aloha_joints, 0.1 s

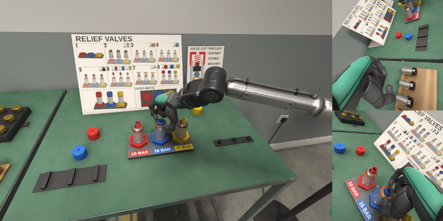R joints 80 72 -74 125 66 -53 40, 487 -167 84, 2 17 -99, 94 34 7, 19, tips 17 22 107, 17 69 108, 7 44 68, -10 41 60, -21 41 55. L joints 116 75 -101 86 122 -71 -51, 521 361 152, 0 0 -100, -51 86 0, 13, tips 17 -27 107, 17 -67 108, 6 -43 74, -10 -41 66, -22 -40 59. Torso joints 222. Base. Head -22 31. Camera 150 -33 433, 71 -32 -63, -37 -93 6
[2.017, 1.301, -1.764, 1.506, 2.138, -1.243, -0.897, 0.14, 0.017, -0.027, 0.107, 0.017, -0.067, 0.108, 0.006, -0.043, 0.074, -0.010, -0.041, 0.066, -0.022, -0.040, 0.059, 1.400, 1.258, -1.294, 2.185, 1.158, -0.928, 0.706, 0.20, 0.017, 0.022, 0.107, 0.017, 0.069, 0.108, 0.007, 0.044, 0.068, -0.010, 0.041, 0.060, -0.021, 0.041, 0.055, 0.222, 0.000, 0.000, 0.000, -0.380, 0.539]

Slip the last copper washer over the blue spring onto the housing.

[2.017, 1.301, -1.764, 1.505, 2.138, -1.243, -0.897, 0.14, 0.017, -0.027, 0.107, 0.017, -0.067, 0.108, 0.006, -0.044, 0.073, -0.010, -0.041, 0.065, -0.022, -0.040, 0.059, 1.394, 1.264, -1.293, 2.174, 1.176, -0.913, 0.690, 0.16, 0.017, 0.024, 0.106, 0.018, 0.065, 0.107, 0.007, 0.044, 0.068, -0.010, 0.041, 0.060, -0.021, 0.041, 0.054, 0.222, 0.000, 0.000, 0.000, -0.378, 0.539]
